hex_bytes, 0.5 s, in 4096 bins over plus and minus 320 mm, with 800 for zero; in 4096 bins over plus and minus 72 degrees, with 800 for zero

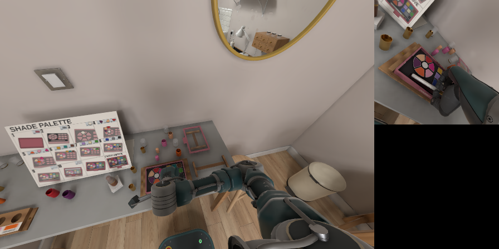R -75 594 202, 15 99 3, -23 0 97, 0, tips 18 36 106, 19 55 108, 6 45 64, -10 42 57, -22 41 52. Base. Camera 629, 0 72 69, 100 0 0

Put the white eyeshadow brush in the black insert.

8157FF8357FE7ED7FDFFF800800800800800800800800800800800800800800800800800800
